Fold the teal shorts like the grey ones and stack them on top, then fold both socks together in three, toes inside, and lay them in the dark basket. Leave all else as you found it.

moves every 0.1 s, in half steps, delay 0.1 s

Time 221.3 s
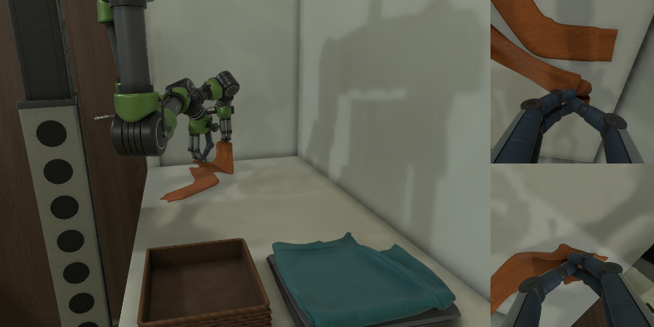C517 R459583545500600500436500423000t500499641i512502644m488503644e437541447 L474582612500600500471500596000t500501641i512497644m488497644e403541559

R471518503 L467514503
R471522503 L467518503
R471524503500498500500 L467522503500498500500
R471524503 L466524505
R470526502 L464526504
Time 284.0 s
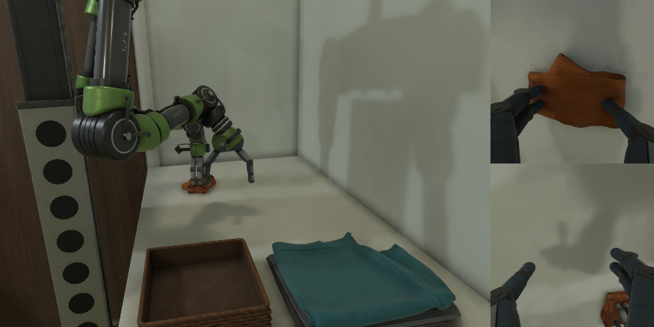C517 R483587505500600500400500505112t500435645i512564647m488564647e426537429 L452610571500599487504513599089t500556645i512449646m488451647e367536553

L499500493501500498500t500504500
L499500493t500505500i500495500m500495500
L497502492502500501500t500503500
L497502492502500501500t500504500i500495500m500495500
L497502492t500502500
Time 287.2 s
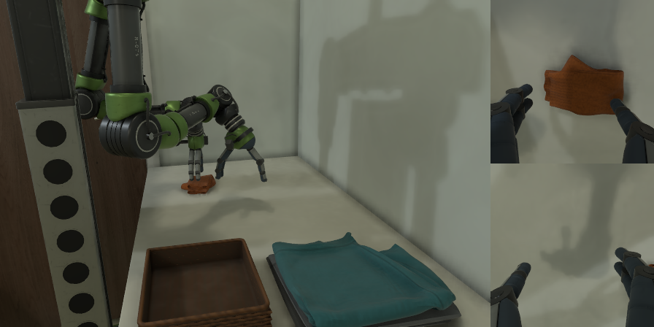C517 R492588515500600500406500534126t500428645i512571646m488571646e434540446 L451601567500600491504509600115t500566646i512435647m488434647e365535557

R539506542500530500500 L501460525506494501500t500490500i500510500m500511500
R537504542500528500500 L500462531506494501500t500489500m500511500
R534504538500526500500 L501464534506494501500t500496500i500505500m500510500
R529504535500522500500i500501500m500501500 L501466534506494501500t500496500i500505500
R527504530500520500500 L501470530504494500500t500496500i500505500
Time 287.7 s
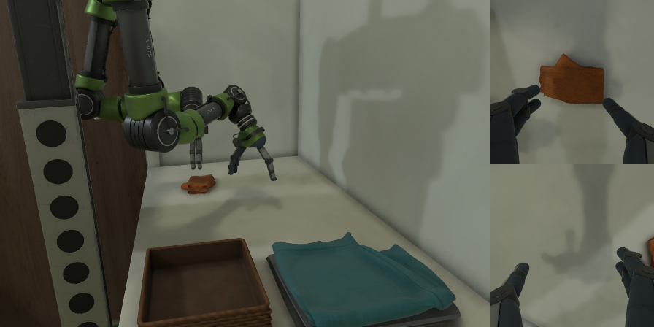C517 R501590524500600500416500554126t500426645i512573646m488573646e442541460 L452592573500600496500504600092t500554646i512445647m488446647e366535555

R523504525500516500500t500499500 L500474527504496500500i500505500m500504500
R520502522500514500500 L499478524504496500500t500496500i500505500m500505500
R515502519500512500500 L498482521t500496500i500505500
R510500512 L498488513t500496500i500505500m500504500
Lt500496500
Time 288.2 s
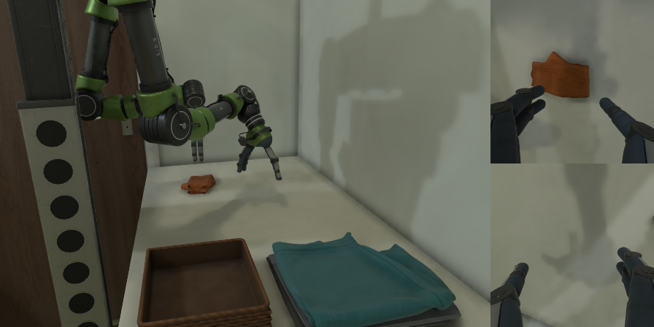C517 R506591530499600500424500565126t500425645i512574646m488574646e448539469 L452587580500600499496501600080t500550646i512452646m488453647e367536553

Lt500494500i500505500m500506500
Lt500498500i500501500m500501500
Lt500493500i500506500m500505500
Lt500501500i500499500m500498500 B500500501
B498501508
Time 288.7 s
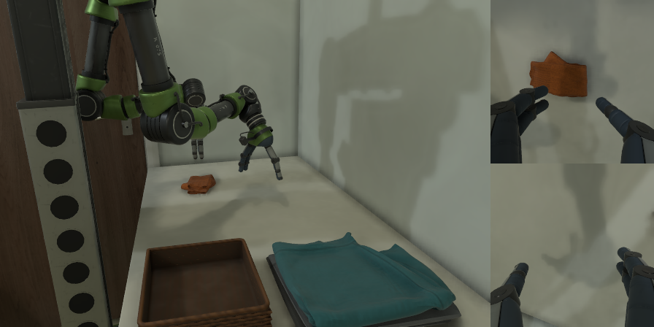C517 R507591531500600500425500566126t500425645i512574646m488574646e448539470 L452586580500600499496501600070t500544646i512457647m488457647e367536552

B494502520
Lm500499500 B489503535
B485504548
B481505560
B479506568
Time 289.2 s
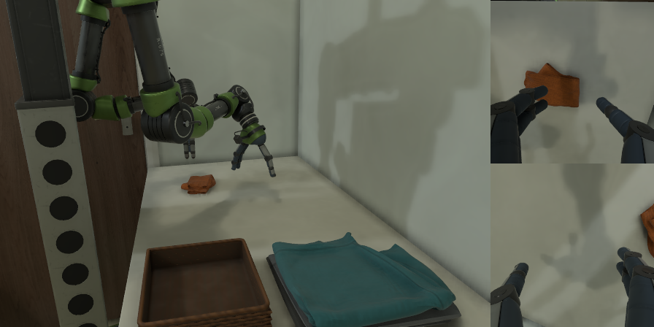C517 R502591539499600500420499560126t500425645i512574646m488574646e446539474 L443586584500600499489501599072t500545646i512456646m488456647e358536549

B477506573
L500500500 B477506574
B478505573
B479505568
L502498496502500501500 B481505561
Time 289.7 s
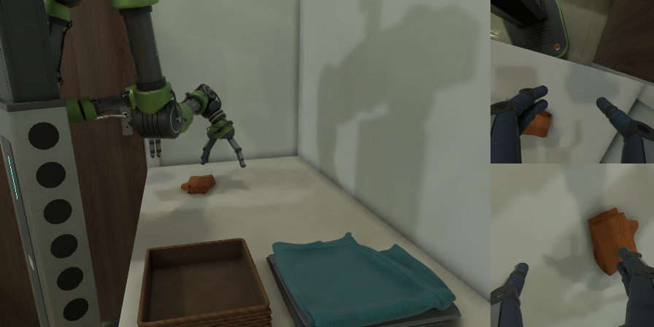C517 R472591563500600500406500535126t500425645i512574646m488574646e439539485 L403586590500600499461501592072t500545646i512456646m488456647e334536534

B484505551
L501498498 B489503538
B493502523
B497501509
hold
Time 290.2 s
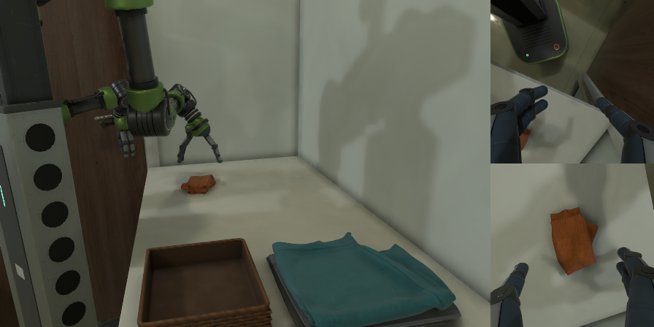C517 R452591573500600500402500519126t500425645i512574646m488574646e433539490 L380586588500600500447501585072t500545646i512456646m488456647e322536521

hold
hold
hold
R497498496501500498500
hold
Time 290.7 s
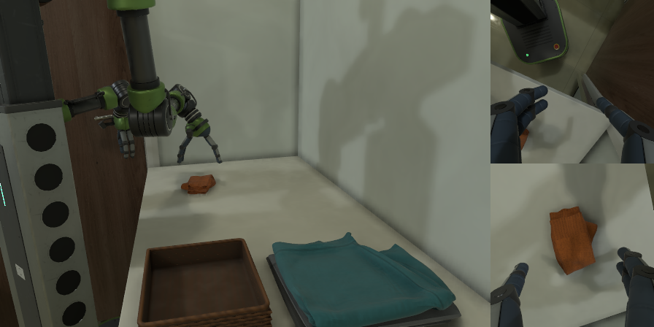C517 R453591573500600500402500519126t500425645i512574646m488574646e433539490 L380586588500600500446500584072t500545646i512456646m488456647e321536521

hold
hold
R501518498t500502501i500499501m500499501
R499538497i500498501
R497552496t500506503i500495502m500495502
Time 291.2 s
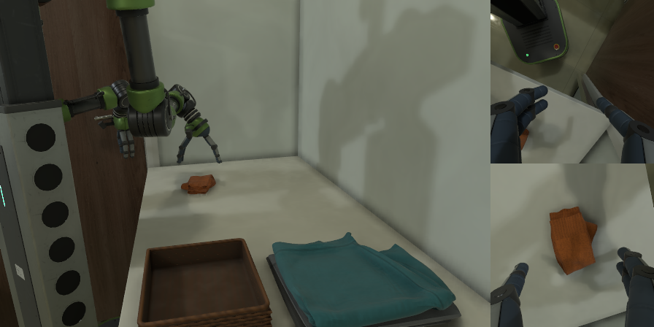C517 R453592573500600500402500518126t500425645i512574646m488574646e433539490 L380586588500600500446500584072t500545646i512456646m488456647e321536521

R496554498t500503500i500497500m500497500
R498554499t500505501i500497501m500496501
R498554499t500512503i500492503m500492503
R499554497t500500499i500499500m500500499
R499550497t500508502i500493501m500493501
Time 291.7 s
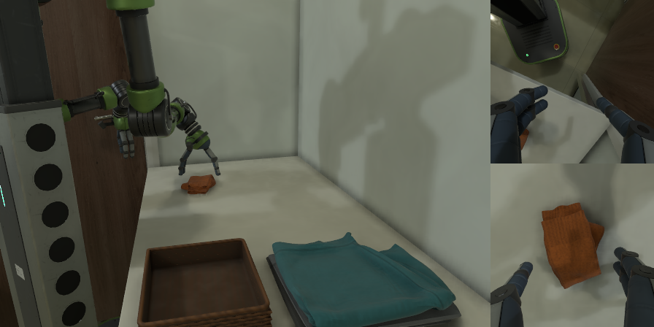C517 R452604573500600500402500518120t500432647i512569648m488569648e433539491 L380586588500600500446500584072t500545646i512456646m488456647e321536521

R498534499t500494497i500503497m500503497
R498516499t500504500i500499500m500498500
Rt500513502i500492502m500491502
Rt500496499i500502499m500502499
hold
